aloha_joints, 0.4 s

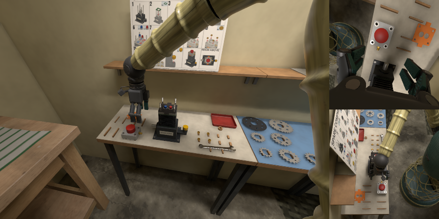R joints 147 0 44 102 -27 -55 153, 632 134 135, 0 2 -100, 99 -15 0, 98. Torso joints 443. Camera 138 2 509, 82 2 -57, 2 -100 0
[2.558, 0.008, 0.761, 1.785, -0.471, -0.957, 2.674, 0.88, 0.443]

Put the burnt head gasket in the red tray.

[2.631, 0.136, 0.738, 1.799, -0.485, -1.069, 2.599, 0.96, 0.443]
